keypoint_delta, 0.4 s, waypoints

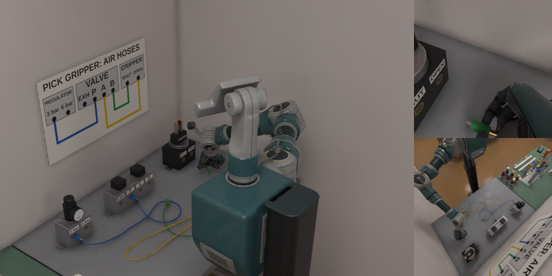R -11 1194 1842, -40 91 8, 59 20 78, 1, tips 17 36 106, 18 59 107, 7 45 63, -10 43 56, -22 42 51. Base. Camera 1224, 0 50 87, 100 0 0

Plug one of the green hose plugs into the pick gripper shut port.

R493500503502500505497498498t501504499i501496498m500500500r500500500l500500500 B500500500
